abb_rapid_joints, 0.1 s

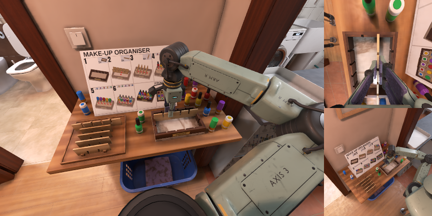R joints 67 105 -74 118 -69 96 -46, 625 -29 74, 0 1 -100, 98 20 0, 4. Torso joints 543. Base. Camera 238 1 477, 72 1 -70, 1 -100 0
MoveAbsJ [66.7,104.9,-73.6,118.3,-68.8,96.4,-46.4], vmax, fine, tool0;
g_MoveTo 4.0;
Set_torso [543.4];
Set_base [0.0,0.0,0.0];

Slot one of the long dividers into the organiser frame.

MoveAbsJ [66.8,104.2,-74.7,119.0,-70.0,95.5,-46.2], vmax, fine, tool0;
g_MoveTo 0.0;
Set_base [-0.1,0.1,0.0];
